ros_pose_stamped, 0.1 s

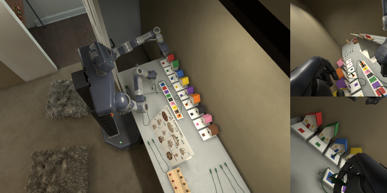R 441 106 143, 16 -8 -98, 99 3 16, 1, tips 18 34 106, 19 56 108, 7 44 63, -10 42 56, -22 41 51. L 579 187 282, 0 -50 -87, -1 87 -50, 12, tips 18 -28 106, 18 -65 107, 7 -44 75, -10 -41 66, -21 -39 59. Base. Camera 79 -742 1607, 14 43 -89, 93 -37 -3
right_pose: {position: {x: 0.4412, y: 0.1064, z: 0.1432}, orientation: {x: 0.697, y: 0.712, z: 0.030, w: 0.086}}
right_gripper: {position: 0.0007}
right_thumb: {thumb_x: 0.0181, thumb_y: 0.0343, thumb_z: 0.1061}
right_index: {index_x: 0.0185, index_y: 0.0558, index_z: 0.1079}
right_middle: {middle_x: 0.0065, middle_y: 0.0441, middle_z: 0.0627}
right_ring: {ring_x: -0.0097, ring_y: 0.0420, ring_z: 0.0561}
right_little: {little_x: -0.0216, little_y: 0.0409, little_z: 0.0512}
left_pose: {position: {x: 0.5794, y: 0.1875, z: 0.2825}, orientation: {x: 0.006, y: -0.966, z: 0.259, w: 0.000}}
left_gripper: {position: 0.0117}
left_thumb: {thumb_x: 0.0176, thumb_y: -0.0280, thumb_z: 0.1063}
left_index: {index_x: 0.0176, index_y: -0.0654, index_z: 0.1074}
left_middle: {middle_x: 0.0065, middle_y: -0.0440, middle_z: 0.0747}
left_ring: {ring_x: -0.0103, ring_y: -0.0406, ring_z: 0.0660}
left_little: {little_x: -0.0213, little_y: -0.0395, little_z: 0.0593}
base: {forward: 0.0000, left: 0.0000, turn_left: 0.000}

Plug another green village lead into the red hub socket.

right_pose: {position: {x: 0.4807, y: 0.0742, z: 0.1615}, orientation: {x: 0.666, y: 0.724, z: -0.039, w: 0.176}}
right_gripper: {position: 0.0000}
right_thumb: {thumb_x: 0.0182, thumb_y: 0.0409, thumb_z: 0.1028}
right_index: {index_x: 0.0195, index_y: 0.0480, index_z: 0.1038}
right_middle: {middle_x: 0.0065, middle_y: 0.0441, middle_z: 0.0626}
right_ring: {ring_x: -0.0097, ring_y: 0.0422, ring_z: 0.0557}
right_little: {little_x: -0.0212, little_y: 0.0409, little_z: 0.0513}
left_pose: {position: {x: 0.5796, y: 0.1876, z: 0.2823}, orientation: {x: 0.006, y: -0.966, z: 0.260, w: 0.000}}
left_gripper: {position: 0.0122}
left_thumb: {thumb_x: 0.0176, thumb_y: -0.0271, thumb_z: 0.1062}
left_index: {index_x: 0.0176, index_y: -0.0652, index_z: 0.1074}
left_middle: {middle_x: 0.0065, middle_y: -0.0435, middle_z: 0.0742}
left_ring: {ring_x: -0.0107, ring_y: -0.0402, ring_z: 0.0662}
left_little: {little_x: -0.0216, little_y: -0.0394, little_z: 0.0596}
base: {forward: 0.0000, left: -0.0001, turn_left: 0.000}
